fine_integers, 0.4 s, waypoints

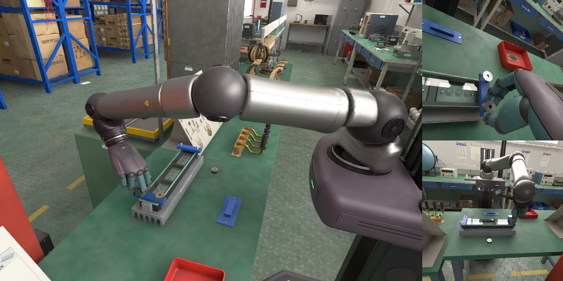R 590 129 913, 0 -1 -100, -88 47 -1, 16, tips 13 30 124, 25 60 126, 6 61 125, -10 42 56, -22 42 51. Base. Camera 258 587 1376, 24 -84 -49, -95 -30 4
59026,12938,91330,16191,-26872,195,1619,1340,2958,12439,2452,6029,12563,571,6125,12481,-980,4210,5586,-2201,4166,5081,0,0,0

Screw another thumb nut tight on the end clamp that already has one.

59034,12882,91452,1631,-31313,35,163,1938,4856,11927,2222,4956,12194,543,5452,12173,-985,4365,5535,-2167,4167,5070,0,4,2
